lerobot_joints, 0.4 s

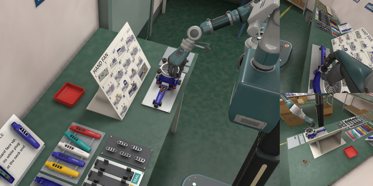R joints 76 91 -105 112 115 -39 -62, 375 -316 861, -1 -1 -100, 46 89 -1, 28, tips 15 25 125, 24 68 126, 6 68 125, -10 40 66, -21 39 59. Torso joints 714. Base. Camera 181 906 1963, 21 -66 -72, -94 -35 5
{"j1.pos": 76.3, "j2.pos": 91.0, "j3.pos": -105.1, "j4.pos": 111.8, "j5.pos": 114.7, "j6.pos": -39.5, "j7.pos": -62.4, "grip.pos": 30, "thumb_x.pos": 15.2, "thumb_y.pos": 24.9, "thumb_z.pos": 124.9, "index_x.pos": 24.2, "index_y.pos": 68.5, "index_z.pos": 125.8, "middle_x.pos": 6.2, "middle_y.pos": 68.4, "middle_z.pos": 125.5, "ring_x.pos": -9.8, "ring_y.pos": 39.9, "ring_z.pos": 65.9, "little_x.pos": -21.5, "little_y.pos": 38.9, "little_z.pos": 59.4, "t1.pos": 714.1, "forward.pos": 0.0, "left.pos": 0.0, "turn_left.pos": 0.0}

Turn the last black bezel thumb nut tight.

{"j1.pos": 81.1, "j2.pos": 78.1, "j3.pos": -106.8, "j4.pos": 98.6, "j5.pos": 123.6, "j6.pos": -68.3, "j7.pos": -102.1, "grip.pos": 30, "thumb_x.pos": 15.4, "thumb_y.pos": 25.0, "thumb_z.pos": 124.9, "index_x.pos": 24.2, "index_y.pos": 68.3, "index_z.pos": 125.8, "middle_x.pos": 6.1, "middle_y.pos": 68.2, "middle_z.pos": 125.5, "ring_x.pos": -9.8, "ring_y.pos": 40.4, "ring_z.pos": 65.7, "little_x.pos": -21.5, "little_y.pos": 39.3, "little_z.pos": 59.2, "t1.pos": 715.0, "forward.pos": 0.2, "left.pos": 0.2, "turn_left.pos": 0.0}
